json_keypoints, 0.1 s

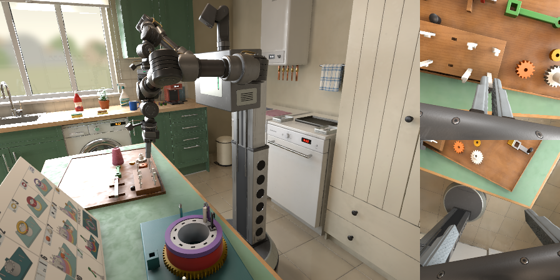R 373 -228 346, 0 0 -100, 50 -87 0, 110. L 490 28 98, 14 -3 -99, -17 -99 0, 8. Base. Camera 743 1053 482, -47 -83 -31, -86 50 -4
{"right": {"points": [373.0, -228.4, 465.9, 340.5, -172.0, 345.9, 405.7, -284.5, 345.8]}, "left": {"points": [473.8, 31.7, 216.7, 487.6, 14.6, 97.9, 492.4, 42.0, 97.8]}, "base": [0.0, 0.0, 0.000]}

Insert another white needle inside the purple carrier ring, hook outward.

{"right": {"points": [372.0, -228.4, 466.3, 339.6, -171.9, 346.3, 404.8, -284.4, 346.2]}, "left": {"points": [473.4, 39.8, 270.6, 488.1, 26.8, 151.8, 491.2, 46.6, 151.7]}}
